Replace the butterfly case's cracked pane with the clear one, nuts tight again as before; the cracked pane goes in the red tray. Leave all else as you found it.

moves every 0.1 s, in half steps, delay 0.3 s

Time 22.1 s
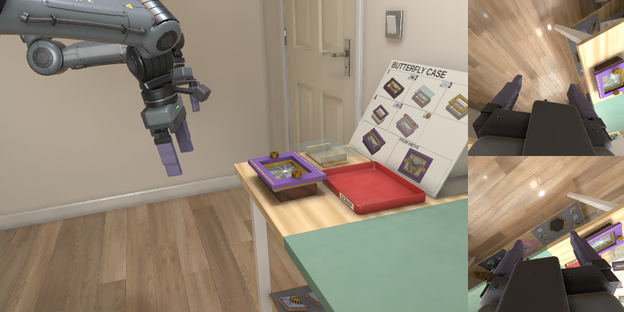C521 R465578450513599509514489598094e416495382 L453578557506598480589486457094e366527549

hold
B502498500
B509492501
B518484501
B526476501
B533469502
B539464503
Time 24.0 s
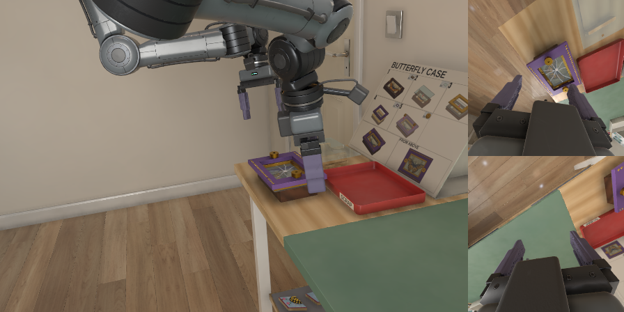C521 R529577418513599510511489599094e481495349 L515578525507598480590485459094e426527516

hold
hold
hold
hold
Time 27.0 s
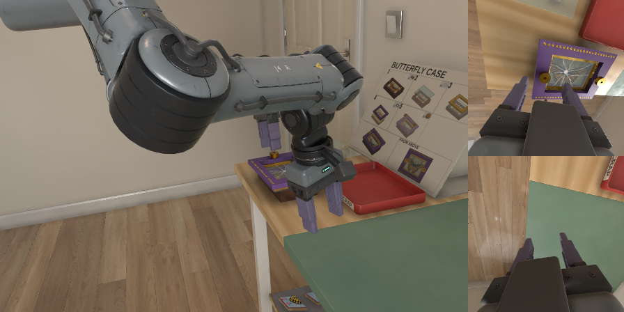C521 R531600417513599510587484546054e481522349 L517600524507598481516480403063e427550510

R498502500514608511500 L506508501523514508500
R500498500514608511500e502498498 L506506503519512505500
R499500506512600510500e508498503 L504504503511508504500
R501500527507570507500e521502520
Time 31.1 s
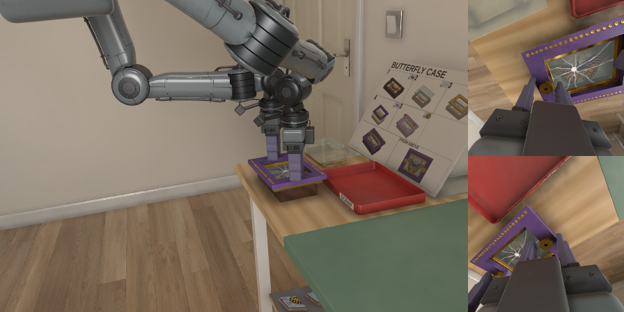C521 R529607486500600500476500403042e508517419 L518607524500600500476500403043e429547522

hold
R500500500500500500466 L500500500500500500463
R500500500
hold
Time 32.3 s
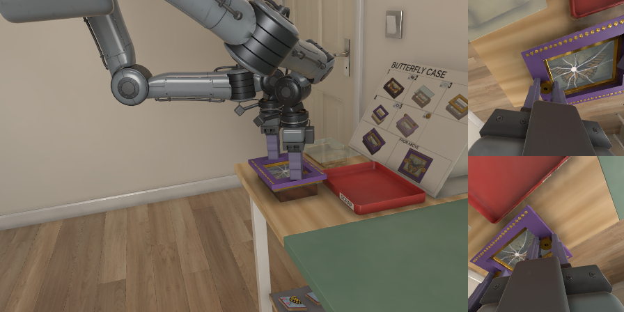C521 R529607487500600500476500403025e508517419 L518607524500600500476500403025e428547522

R500500500500440500500 L500500500500440500500
R500500500500426500500 L500500500500426500500
R500500500500412500500e518476503 L500500500500412500500
R500500500500400500500 L502500502500400500500
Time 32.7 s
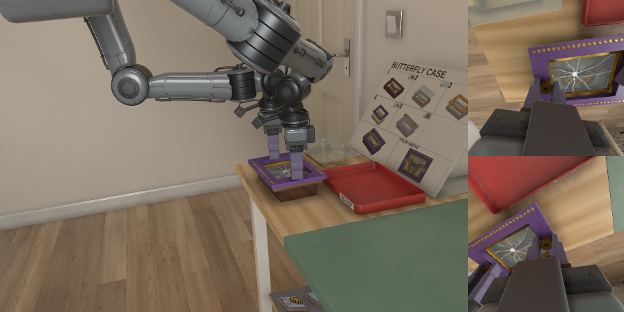C521 R529607487500600500499500400025e509515419 L518607524500600500499500400025e429547522

R498500500500394500500 L502500502500394500500
R498500500500394500500 L500500502500394500500
R500500498500394500500 L500500502500396500500
R500500498500394500500e516468513 L500500500500394500500
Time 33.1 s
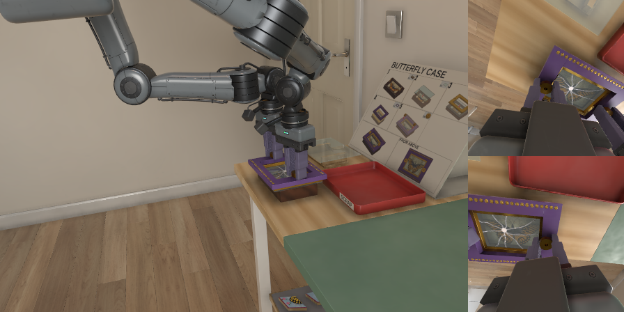C521 R529607487500600500560500420025e513511420 L518607524500600500560500420025e431546521

R500500498500394500500 L500500500500394500500
R500500498500394500500 L500500502500394500500e522492488
R500500498500394500500 L500500502500394500500e511498496
R500500498500394498500 L500500502500394500500e502500500
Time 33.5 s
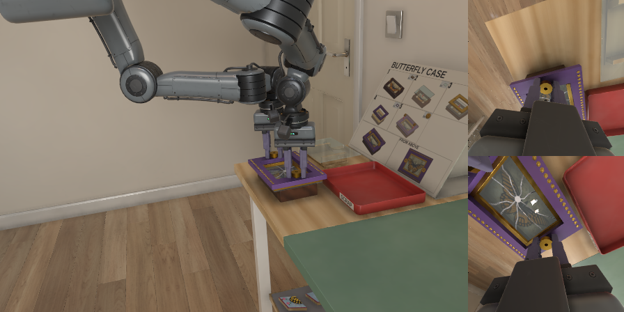C521 R529607487500600501598500479025e516505422 L518607524500600500598500479025e436545519

R500500498498394498500 L500500502500394500500e500500502
R500500498498394498500 L500500502500394500500e502500500
R500500498500392500500 L500500502500394500500e502500502
R500500498500400500511 L500500500500402500511e500500502
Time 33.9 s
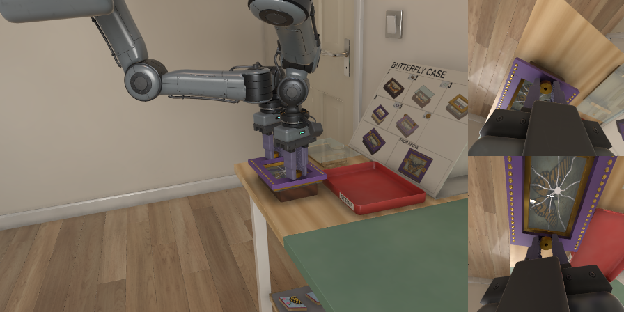C521 R529607487499600501576500564025e518498425 L518607524500600500576500565025e439544518

R500500498500438498500 L500500500500440500500
L500500500500480500500
hold
hold
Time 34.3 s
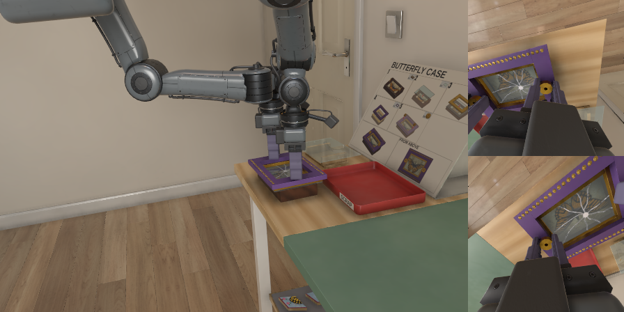C521 R528607487499600500508500600025e520492429 L518607524500600500508500600025e439544518

R500500502500500500500
hold
hold
hold
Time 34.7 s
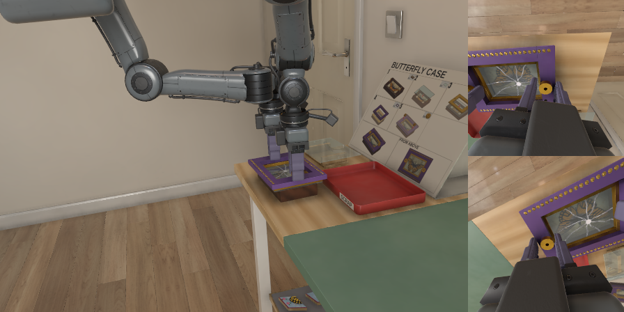C521 R529607486500600500498500600036e520491429 L518607524500600500498500600036e440544517

R500500500500544500500 L500500500500544500500
R500500502500588500500 L500500500500588500500
R500500500500604500500e495528483 L498500502500602500500
R500500500500604500500 L498500500500604500500
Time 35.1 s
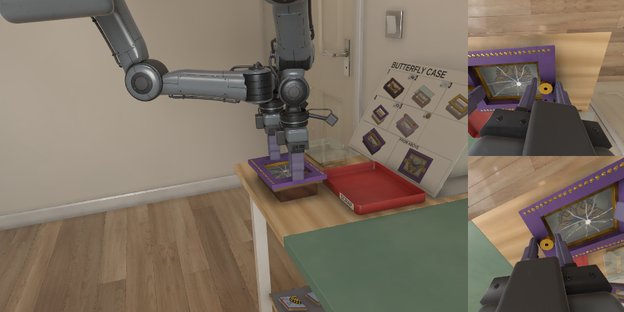C521 R529607486500600500498500600036e520491429 L518607524500600500499500600036e440544517

R502500500500604500500 L500500500500604500500
R500500498500604500500 L500500500500602500500
R500500500500604500500 L500500500498602500500
R500502500500604500500e490524490 L500500500498602500500
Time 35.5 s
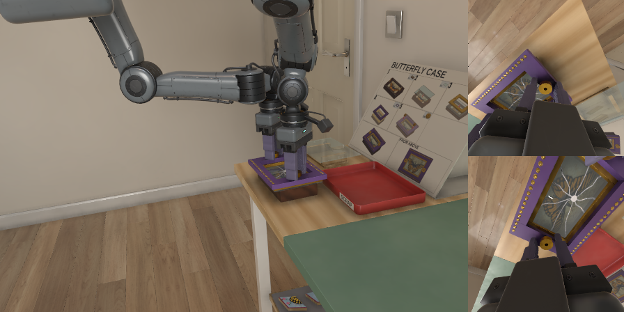C521 R528607487500600500565500576036e519497425 L518607524500600500566500575036e434546521

R500502500500604500500 L500500500500604500500
R500500500500604500500 L500500500500604500500
R500500500500604500500 L500500500498602500500
R500500500500602500500 L500500500498602500500
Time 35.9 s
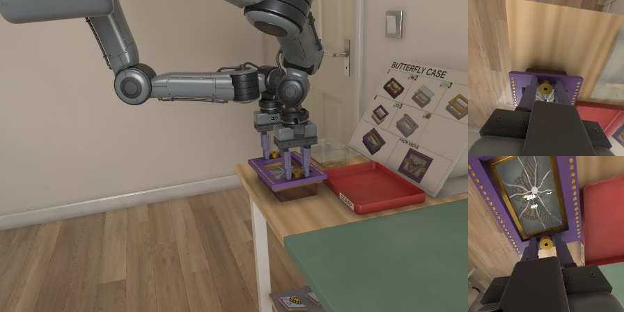C521 R529607487500600500600500507036e517504422 L518607524500600500600500507036e430547522

R500500500500602500500 L500500500500604500500
R500500500500604500500e487520496 L500500500500604500500
R500500500500604500500 L500500500500602500500
R502500502500604500500 L502500500500602500500
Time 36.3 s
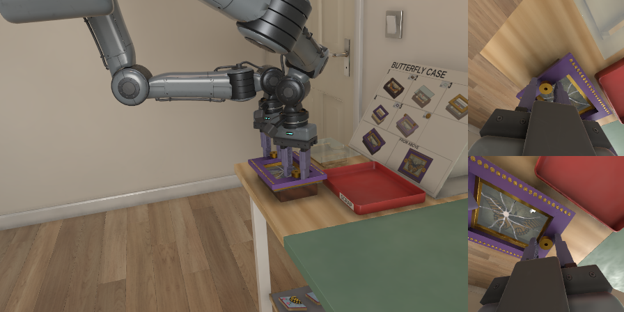C521 R529607486500600500581500441036e513510420 L518607524500600500581500441036e428547522

R500502500500604500500 L502500500500602500500
R500500502500600500500 L500500500498600500500
R499498504502580500500e468536498 L498500500498580500500
R499498504502560500500e443558500 L500500500500560500500
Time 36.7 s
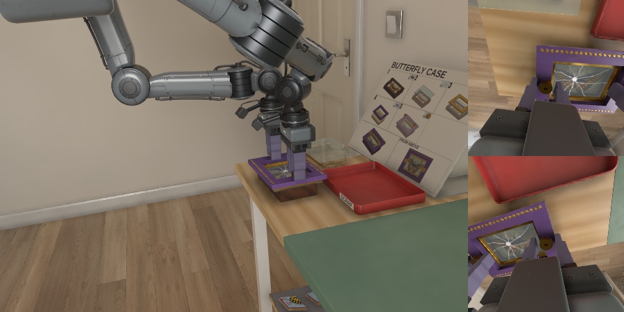C521 R529607487500600500515500401036e510515419 L518607524500600500515500401036e428547522

R498502498500552500500e428566505 L500500500500552500500
R498504498498552500500 L500500500500552500500
R502500500498564498500 L500500500500564500500
R502500500500580498500 L502500500500580500500
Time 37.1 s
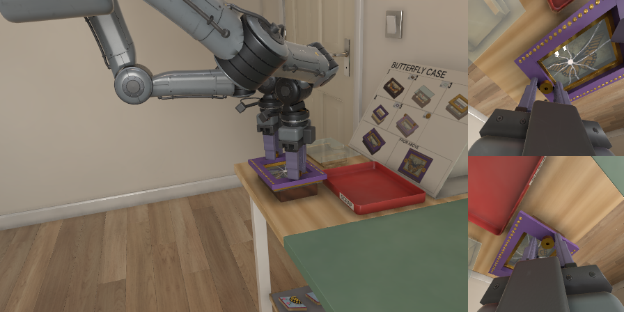C521 R529606487500600501446501416036e502524419 L519607525500600500446500416036e430546523

R498502498500592500500 L498500500500592500500e525494508
R500500498498600498500 L498500498500598500500
R504498501498602498500 L502500502500600500500
R502498502500600498500 L500500500500600502500
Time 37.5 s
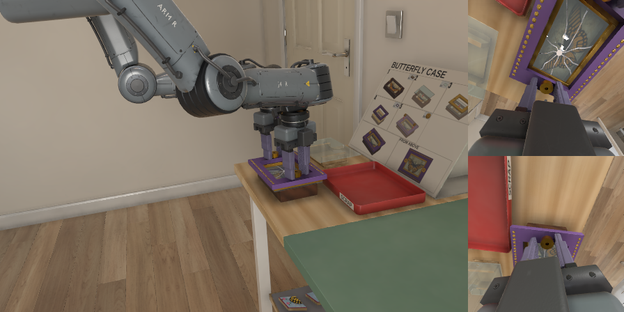C521 R529607487500600500412500452036e484536423 L519607525500600500412500453036e432546523

R504496503501598496500 L500500500500598502500e519492509
R504496503501598496500 L500500500500598500500e507496505
R501498504501580496500 L498500500500578500500e502500502
R501498504501540496500 L500500502500538500500
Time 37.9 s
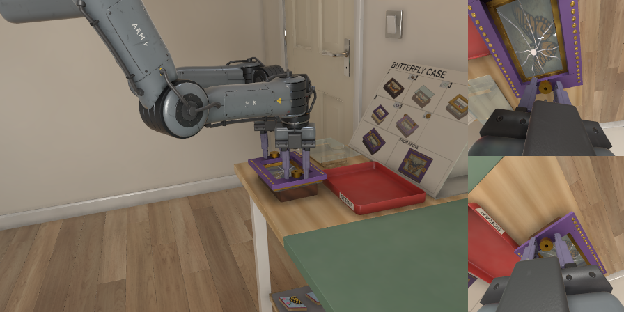C521 R528607486498600499404499527036e468542423 L518607524500600500404500527036e438544526

L502500500500510500500
hold
R502498502498498500464 L500500500500500500464
hold
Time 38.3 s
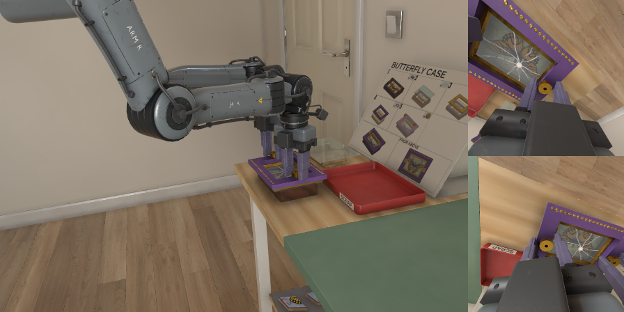C521 R528607486499600500432499573036e464543424 L518607525500600500432500573036e439544527

hold
hold
hold
hold
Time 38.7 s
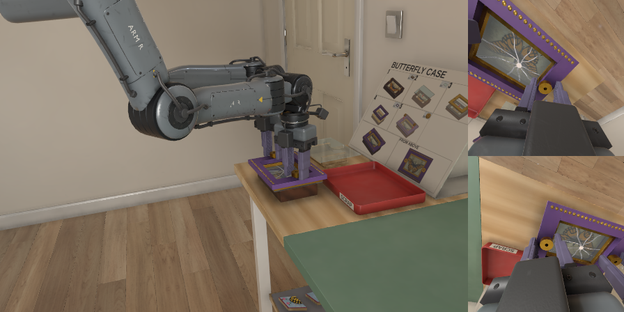C521 R529607486499600499432500573036e465543424 L518607525500600500432500574032e439544527

hold
hold
R502500500500456500500 L500500500500456500500
R502500500502412500500e498500500 L500500500500412500500
R500500500502398500500 L500500498500396500500
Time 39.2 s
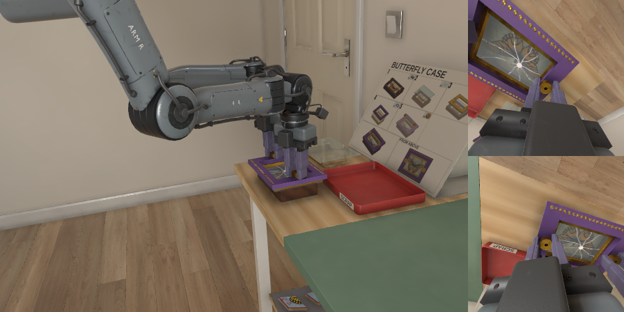C521 R529607487499600499432500573024e465543424 L518607525500600500432500574025e439544527

R500500500500398500500 L500500500500396500500
R500500500500396500500 L500500498500396500500
R500500500500396500500 L500500498500396500500
R500500500500396500500 L500500498500396500500
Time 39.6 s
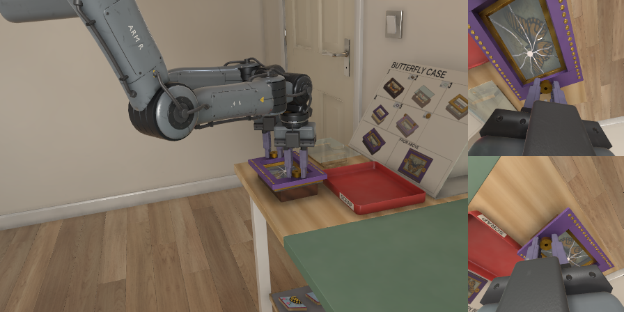C521 R529607487500600499402500520024e465543424 L518607525500600500402500520025e435545525

R500500500500396500500 L500500498500396500500
R500500500500396500500 L500500498500396500500
R500500500500398500500 L500500498500398500500
R500500500500398500500 L500500498500398500500
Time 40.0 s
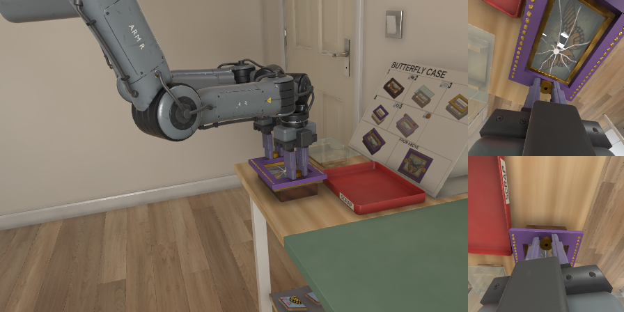C521 R529607487500600500417500444024e466543422 L518607525500600500417500444025e431546523

R500500500500396500500 L500500498500396500500
R500500500500396500500 L500500498500396500500
R500500498500398500500 L500500498500398500500
R500500498500398500500 L500500500500398500500
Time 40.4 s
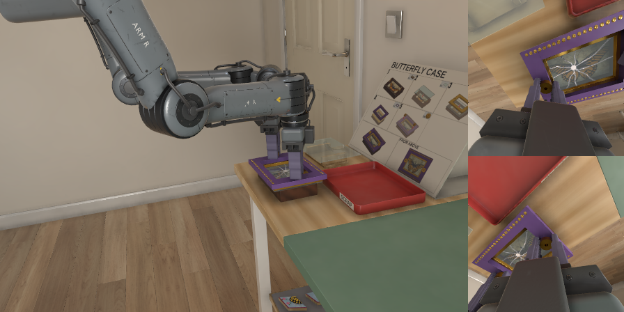C521 R529607487500600500482500402024e470542422 L518607525500600500482500402025e428547522

R500500498500398500500e542482501 L500500500500396500500
R502500498500398500500 L500500500500396500500
R502500498500396500500 L502500500500396500500
R500500498498396500500 L500500502500398500500
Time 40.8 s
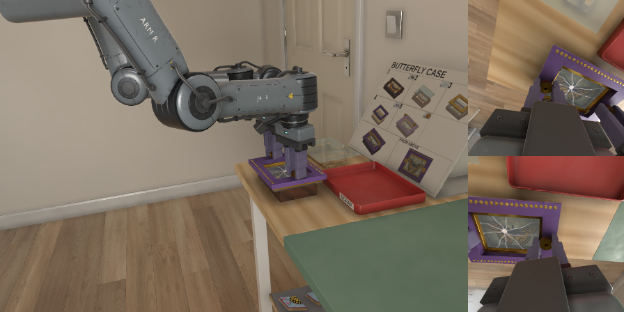C521 R529607487500600500558500418024e475540423 L518607524500600500557500418025e428547522

R500500498498398500500 L500500502500398500500
R502500498500398500500 L500500502500396500500
R502500498500396500500 L500500502500396500500
R502500498498396500500 L500500502500396500500
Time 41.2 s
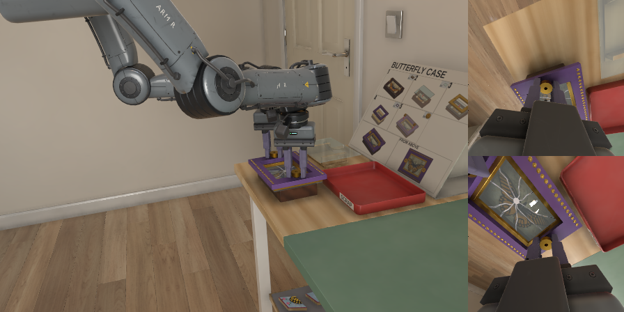C521 R529607487500600501599500484024e486535422 L518607524500600500599500483025e430546521

R500500498498398500500 L500500502502398500500
R500500498500398500500 L500500502502398502500
R500500498500398500500 L500500502500396502500
R502500498500396498500 L500500500500396500500e517494493
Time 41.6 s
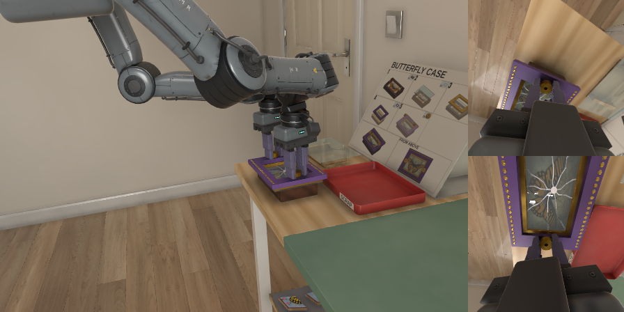C521 R529607487499600500581500559024e495529421 L518607524500600500581500559025e434546520

R502500498500404498512 L500500500500404500512e504498501
R502500498500440498500 L500500500500440500500
hold
hold
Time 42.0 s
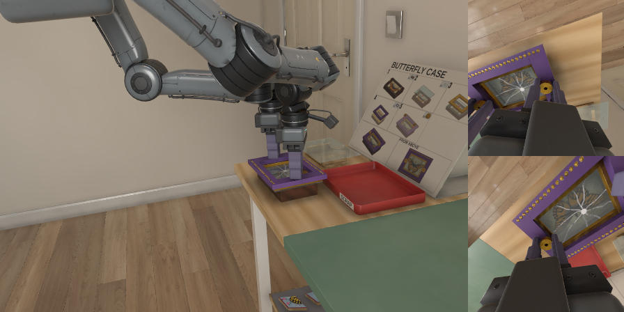C521 R529607487499600500516500599024e501524420 L518607524500600500516500599025e439544518

hold
R500500500500500500500
R500500500
hold
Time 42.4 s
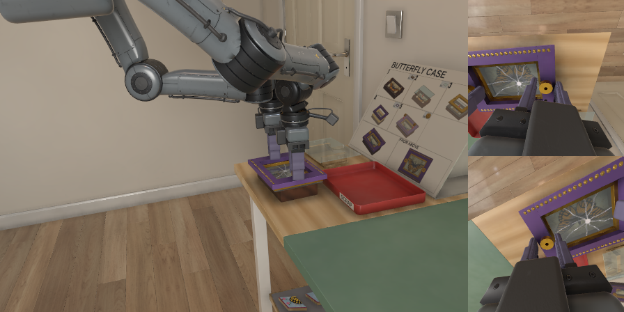C521 R529607487500600500498500600036e503523419 L518607525500600500499500600037e439544518

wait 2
R500500500500544500500 L500500500500544500500
R500500500500588500500 L500500500500588500500
R498500502500604500500 L498500502500602500500
R498500502500604500500 L498500500500602500500
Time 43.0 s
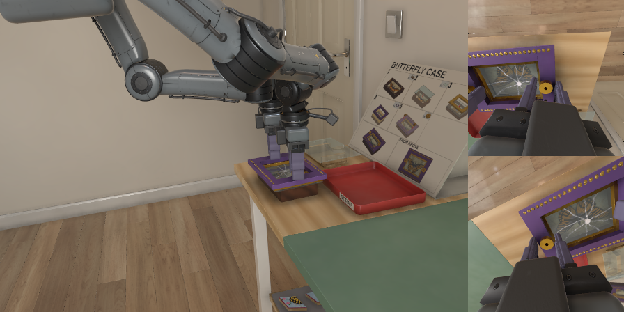C521 R529607487500600500503500600036e503523419 L519607524500600500503500600037e439544518

R500500500500604500500 L500500500500602500500
R500500500500604500500 L500500500500604500500
R500500500500602500500 L500500500498604500500
R500502500500604500500 L500500500498602500500
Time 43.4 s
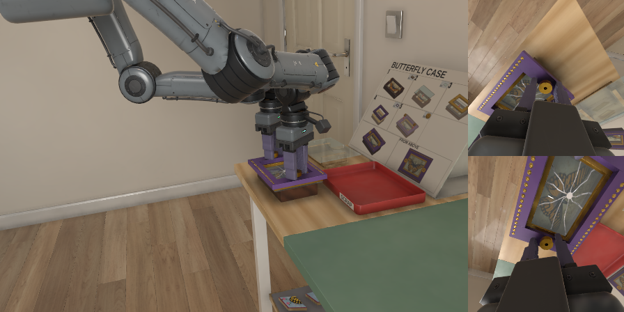C521 R529607487500600500572500569036e498527420 L518607524500600501572500569037e434546521

R500502500498604500500 L500500500500602500500
R500500502500602500500 L500500500500604500500
R502500502500602500500 L500500502500602500500
R500500500500604500500 L500500500498602500500
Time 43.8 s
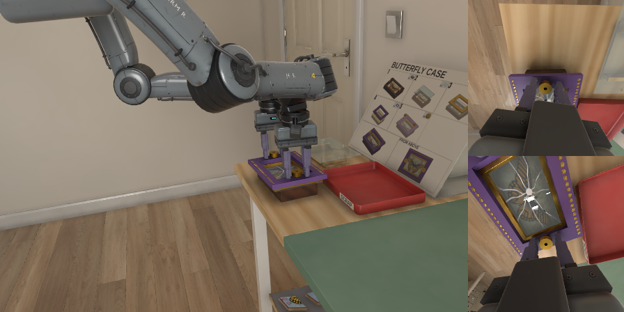C521 R529607487500600500600500497036e492532421 L518607524500600500600500497037e430547522

R500500498500604500500 L500500500498604500500
R500500500500602500500 L500500500500604500500
R500500500500602500500 L502500500500602500500
R500500500500602498500 L502500500500602500500
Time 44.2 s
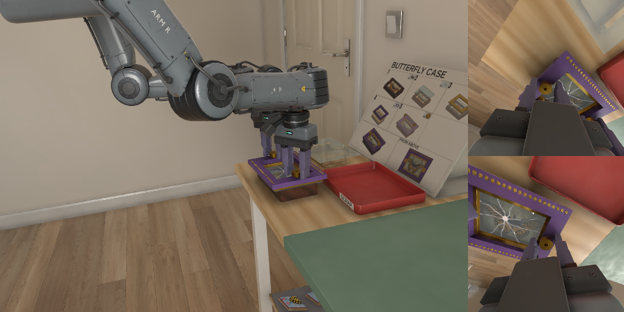C521 R529607487499600500568501426036e482537423 L518607525500600500568500426037e428547522

R500500500498602498500 L500500498500604500500
R500500500498604500500 L500500500500604500500
R502500502500604500500 L500500500498602500500
R502500500500602498500 L500500500498602500500
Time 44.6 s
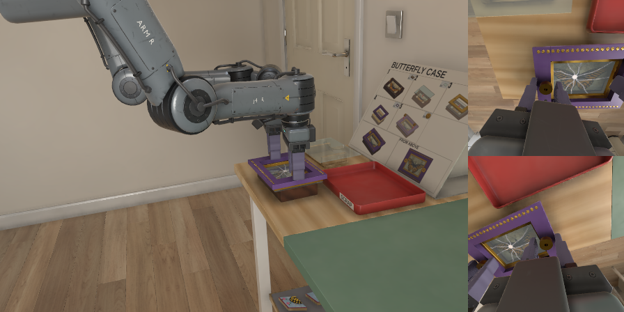C521 R529607487500600500496500400036e473541423 L518607525500600500495500400037e428547522

R500498500500602498500 L500500498500604500500
R500500500500602500500 L500498500500604500500e527494509
R500500500500602500500 L500500502500602500500
R502500500498602500500 L502500500500602500500
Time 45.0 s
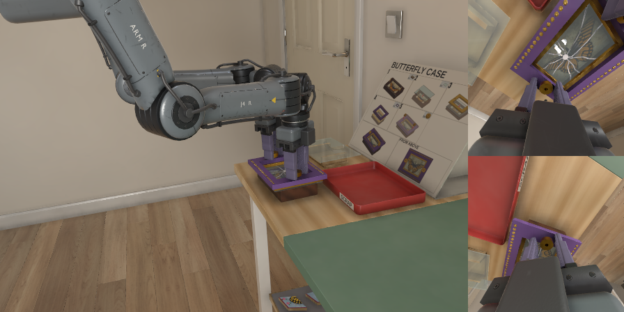C521 R529607487500600500425500433036e468543423 L518607524500600500425500433037e430547522

R500500500498604500500 L500500498500602502500
R500500500500604498500 L500500500500602502500e523492510
R500500500500602498500 L500500502500602500500e511496508
R498502500500594500500 L498500500500596500500e504498503
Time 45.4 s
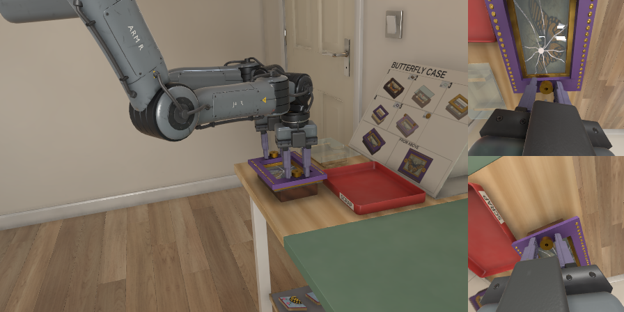C521 R529607487499600500400499496036e465543423 L518607524500600500400500497037e436545525

R500500500498558500500 L498500500500560500500
R502498500498520500500 L500500500500520500500
hold
R500500500500500500464 L500500500500500500464
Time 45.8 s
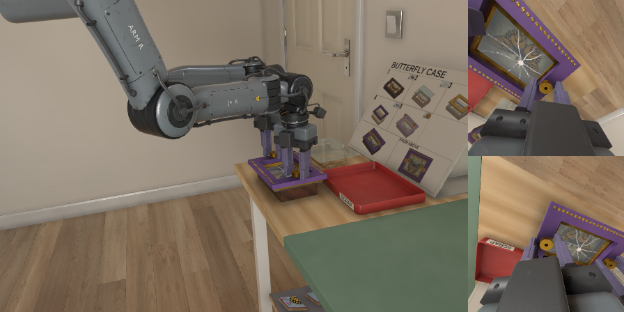C521 R529607487500600500429500571036e464543426 L518607524500600500429500571037e439544527

hold
hold
R500500500500498500500
hold
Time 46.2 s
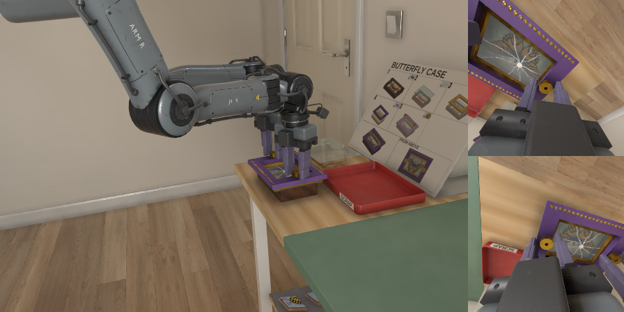C521 R529607487500600500432500574036e465542426 L518607525500600500432500574037e439544527

hold
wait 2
R500500500500456500500 L500500500500456500500
R500500500500412500500 L500500500500412500500
R500500500500398500500 L500500498500396500500
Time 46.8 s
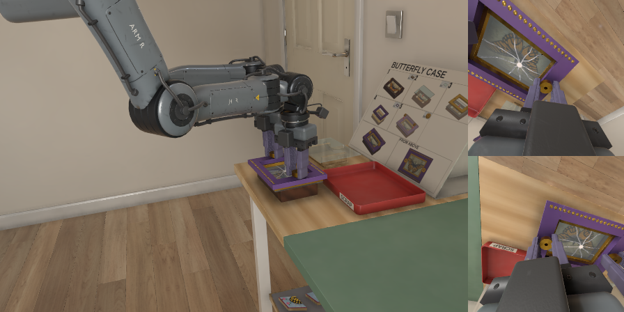C521 R529607487500600500432500573025e465542426 L518607525500600500432500574025e439544527

R500500500500398500500 L500500498500396500500
R500500500500396500500 L500500498500396500500
R500500500500396500500 L500500498500396500500
R500500500500396500500 L500500498500394500500
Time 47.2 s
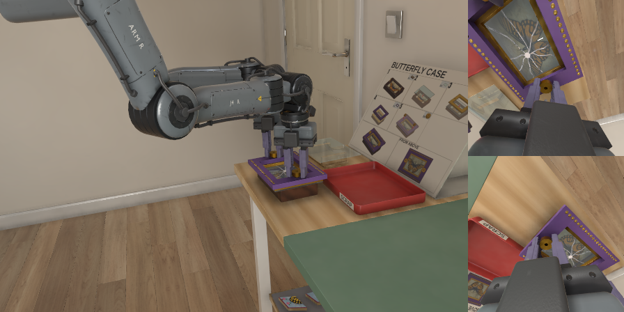C521 R529607487500600500404500529025e465543424 L518607525500600500404500530025e435545524

R500500500500398500500 L501500496500394500500
R500500500500398500500 L503500496500396500500
R500500500500396500500 L503500496500396500500
R502500500500396500500 L502500498500396500500
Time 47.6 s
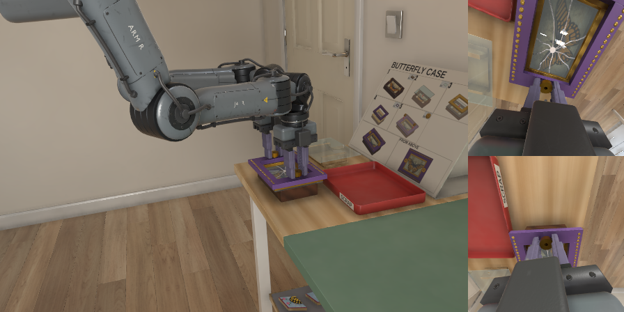C521 R529607487500600500412500452025e466543423 L518607525500600500412500453025e431546523

R502500500500398500500 L500500498500396500500
R502500500500398500500 L500500498500396500500
R502500500500396500500 L502500498500396500500
R500500500500398500500e536486504 L502500500500396500500
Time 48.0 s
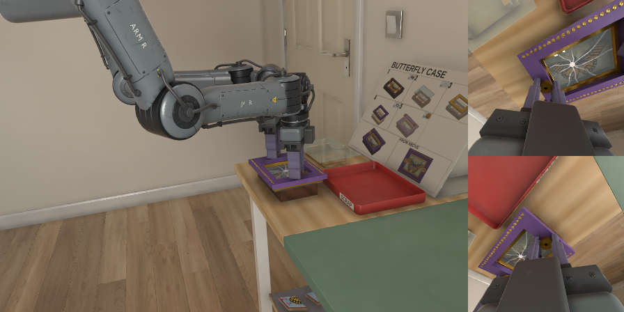C521 R529607487500600500473500404025e469542422 L518607525500600500472500404025e429547522

R500500500500398500500 L502500500500396498500
R502500500500396500500 L500500500502398500500
R502500500500396500500 L500500500502398500500
R502500500500398500500 L500500500500396500500
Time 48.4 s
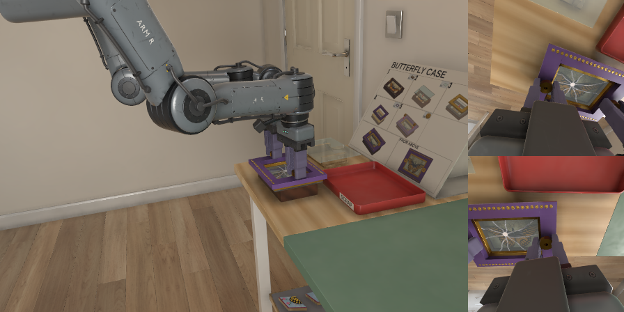C521 R529606487500600500549500413025e474540423 L518606524500600500549500413025e428547522

R500500500500398500500 L500500500500396500500
R500500500500398500500 L500500502500398500500
R500500500500396500500 L500500502500398500500
R500500500500396500500 L500500502502396500500
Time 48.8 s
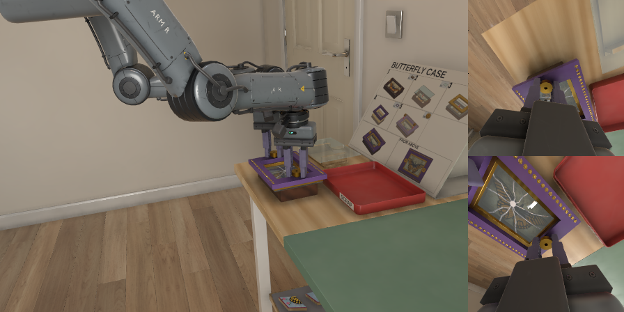C521 R529606487500600501597500474025e483536423 L518606524500600500596500474025e430546522

R500500498500398500500 L500500500500396500500
R500500498500398500500 L500500500500396500500
R500500498500396498500 L500500500500396500500
R500500498500396498500 L498500500500398500500e518494493
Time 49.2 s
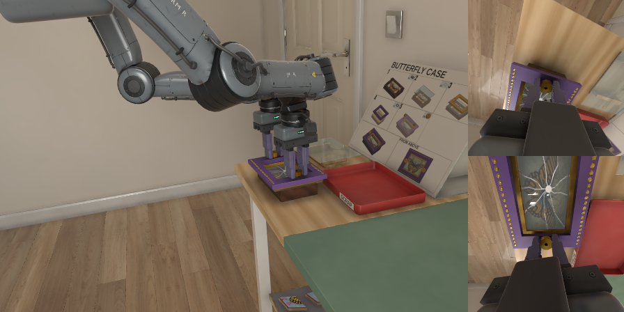C521 R529606487499600501586500551025e493530421 L518606524500600500587500550025e434546521

R500500498500404500511 L498500500500406502511e504498503
R500500498500440500500 L498500500500440502500
hold
L500500500500498500500
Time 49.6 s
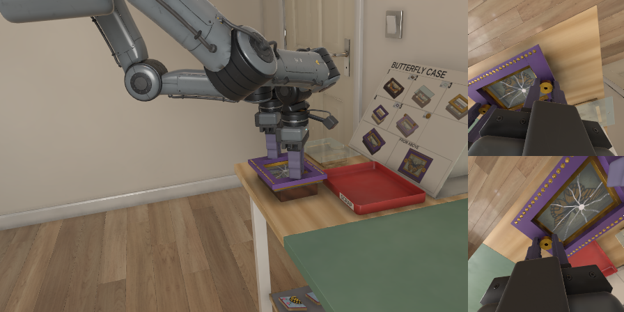C521 R529606487499600500534500594025e500525420 L519606525500600500534500594025e439544518

hold
hold
hold
hold
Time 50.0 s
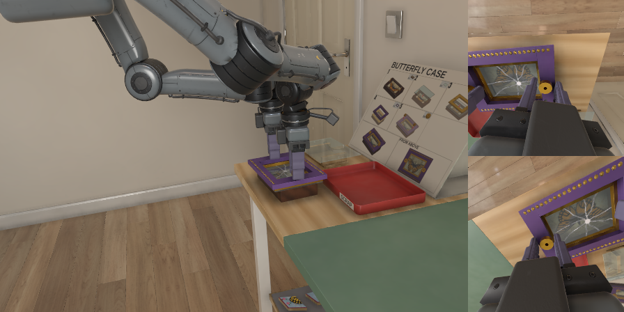C521 R529606486499600500498500600036e502524420 L518606525500600500498500600036e439544518

R500500502
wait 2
R500500500500546500500 L500500500500546500500
R500500500500592500500 L500500500500592500500
R498502500498608500500 L498502502500608500500
